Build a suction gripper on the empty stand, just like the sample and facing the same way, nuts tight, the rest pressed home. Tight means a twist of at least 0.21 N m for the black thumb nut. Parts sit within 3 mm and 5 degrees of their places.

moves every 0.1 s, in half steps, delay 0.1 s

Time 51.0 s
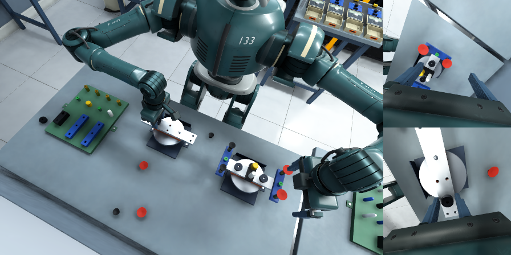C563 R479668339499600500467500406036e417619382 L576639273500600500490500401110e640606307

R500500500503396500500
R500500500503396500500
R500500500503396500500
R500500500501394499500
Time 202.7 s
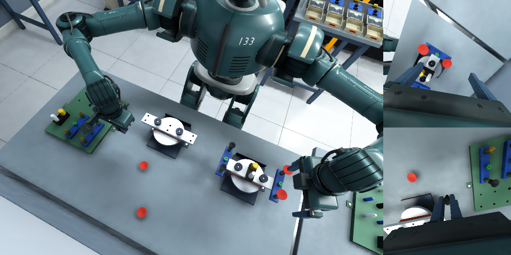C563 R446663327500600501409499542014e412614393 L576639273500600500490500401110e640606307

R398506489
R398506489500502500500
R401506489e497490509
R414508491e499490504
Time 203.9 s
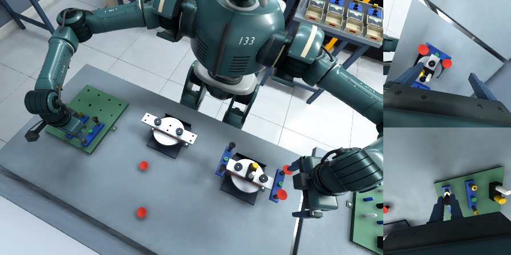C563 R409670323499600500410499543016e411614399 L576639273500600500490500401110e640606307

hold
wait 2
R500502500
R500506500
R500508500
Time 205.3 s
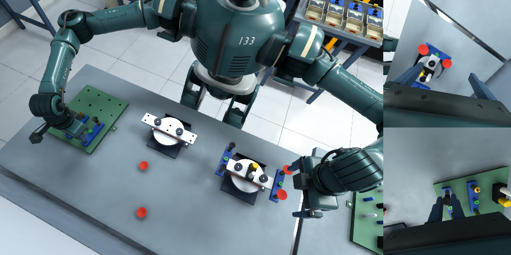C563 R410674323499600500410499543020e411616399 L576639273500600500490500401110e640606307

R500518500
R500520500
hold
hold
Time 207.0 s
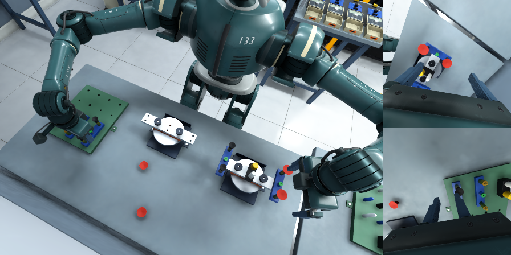C563 R419668320500600500409500542039e411614396 L576639273500600500490500401110e640606307

R592520467
R592520467500500500500
R592520467
R592520467
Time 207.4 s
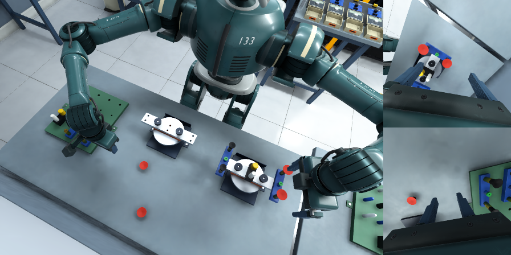C563 R440672312500600500409500542045e415617386 L576639273500600500490500401110e640606307

R590520465e532508445
R586520467e535506445
R576518471
R562518477499498501500
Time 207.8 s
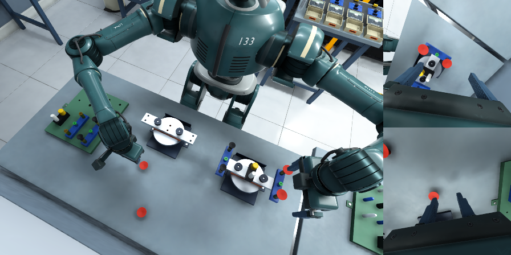C563 R459676305500600500409500542045e422619373 L576639273500600500490500401110e640606307

R539520486
R521520493
R508518497
R501516499
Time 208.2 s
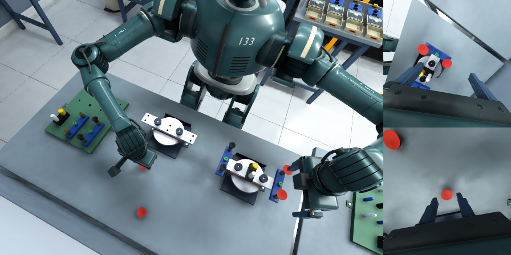C563 R467681302499600500409499541045e428622367 L576639273500600500490500401110e640606307

hold
R499502501
hold
R500500500
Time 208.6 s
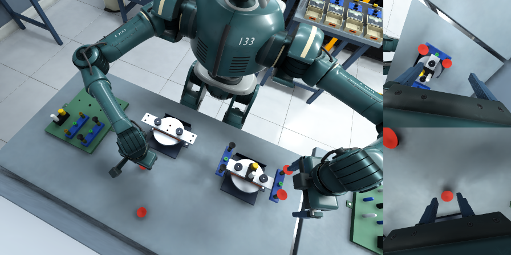C563 R467682302499600500409499541045e428622367 L576639273500600500490500401110e640606307

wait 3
R500502500
R500508500
R500512500
R501512501500502497500
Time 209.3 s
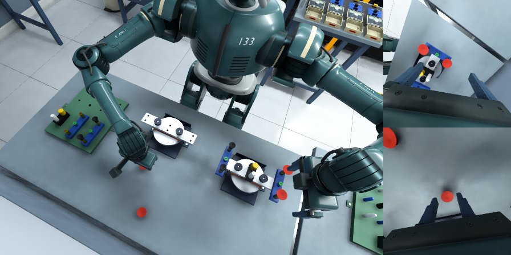C563 R467683302499600500409499541045e428623367 L576639273500600500490500401110e640606307

R501510501
R500510500
R500512500
R500512500
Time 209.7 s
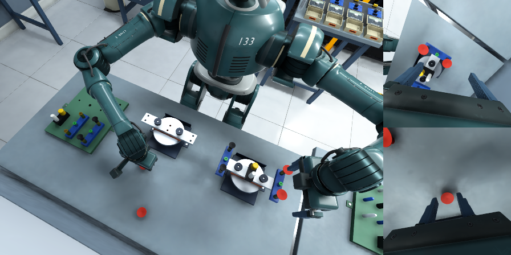C563 R467685302500600500409500542045e428624367 L576639273500600500490500401110e640606307

R500512500
R500510500
R500510500
R500508500
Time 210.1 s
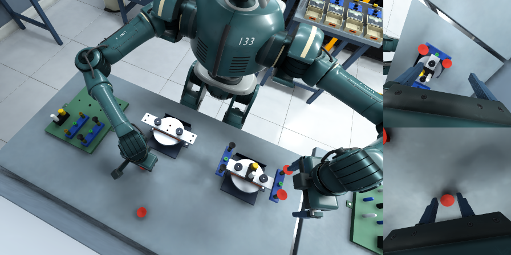C563 R467688302500600500409500542045e428625367 L576639273500600500490500401110e640606307

hold
hold
R500500500500500500475
hold
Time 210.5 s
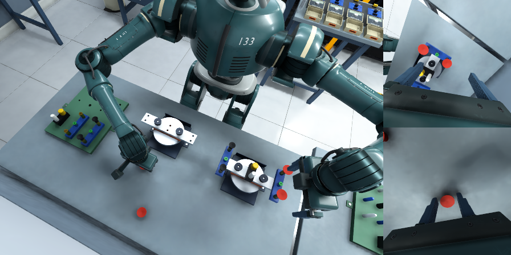C563 R467688302500600500409500542045e428626367 L576639273500600500490500401110e640606307

hold
hold
hold
R500500500500500500497
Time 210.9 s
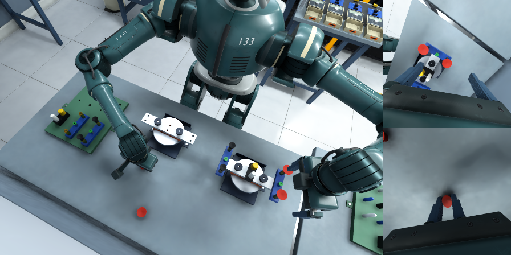C563 R467688302500600500409500542021e428626367 L576639273500600500490500401110e640606307

hold
hold
R499488501
R493476507
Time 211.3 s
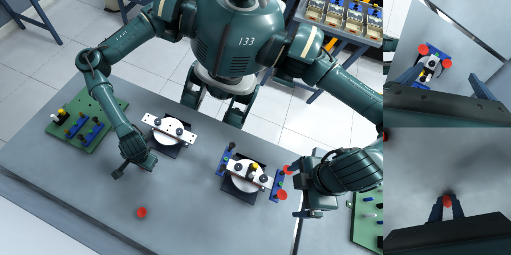C563 R467688303500600500409500542020e428626367 L576639273500600500490500401110e640606307

R470468521
R445466539
R431466550
R423466556
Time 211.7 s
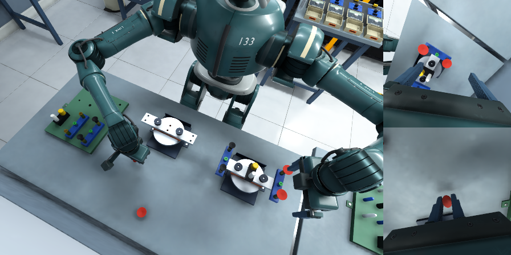C563 R457680310500600499409501542020e420621377 L576639273500600500490500401110e640606307

R420468559
R420468559
R420468559
R420468559503500500500
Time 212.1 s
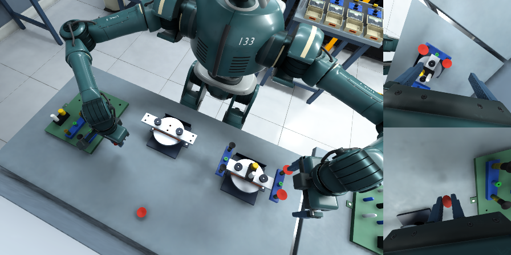C563 R439673323500600499409501542020e412617394 L576639273500600500490500401110e640606307

R418468557
R418468557
R420468559
R420468559
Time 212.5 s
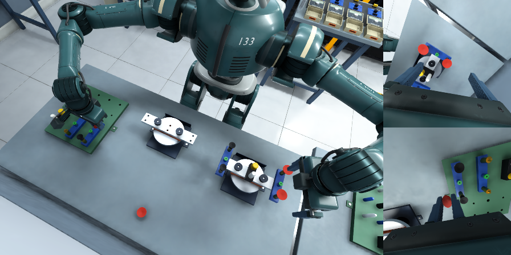C563 R423667334500600500409500542020e409615407 L576639273500600500490500401110e640606307

R420472559e498482562
R423478556e499480555
R438502546e502490544
R456526533e503504531
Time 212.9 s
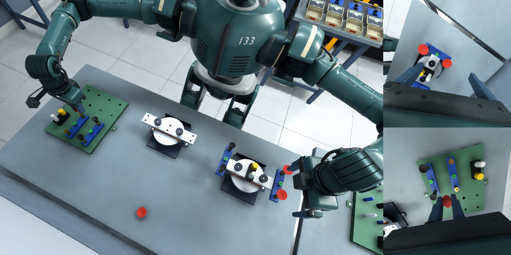C563 R406662347500600500409500542020e409611421 L576639273500600500490500401110e640606307

R475534517
R492530506
R499524501
R500518500
